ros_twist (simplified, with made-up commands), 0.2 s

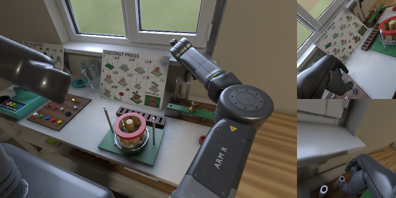R 748 -203 917, 21 13 -97, 63 -78 3, 20, tips 15 22 124, 15 71 125, 6 44 74, -10 40 66, -21 39 60. L 410 330 955, 0 0 -100, -91 42 0, 14, tips 15 -26 124, 15 -67 126, 7 -43 74, -10 -40 66, -22 -39 59. Base. Camera 112 -221 1288, 71 29 -64, 35 -94 -4

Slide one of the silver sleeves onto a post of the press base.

right_twist: {linear: {x: 0.002, y: 0.002, z: -0.001}, angular: {x: 0.00, y: 0.00, z: 0.00}}
right_gripper: {position: 0.020}
right_thumb: {thumb_x: 0.000, thumb_y: 0.000, thumb_z: 0.000}
right_index: {index_x: 0.000, index_y: 0.000, index_z: 0.000}
right_middle: {middle_x: 0.000, middle_y: 0.000, middle_z: 0.000}
right_ring: {ring_x: 0.000, ring_y: 0.000, ring_z: 0.000}
right_little: {little_x: 0.000, little_y: 0.000, little_z: 0.000}
left_twist: {linear: {x: 0.001, y: 0.002, z: -0.001}, angular: {x: 0.00, y: 0.00, z: 0.00}}
left_gripper: {position: 0.014}
left_thumb: {thumb_x: 0.000, thumb_y: 0.000, thumb_z: 0.000}
left_index: {index_x: 0.000, index_y: 0.000, index_z: 0.000}
left_middle: {middle_x: 0.000, middle_y: 0.000, middle_z: 0.000}
left_ring: {ring_x: 0.000, ring_y: 0.000, ring_z: 0.000}
left_little: {little_x: 0.000, little_y: 0.000, little_z: 0.000}
cmd_vel: {linear: {x: 0.000, y: 0.000}, angular: {z: 0.00}}
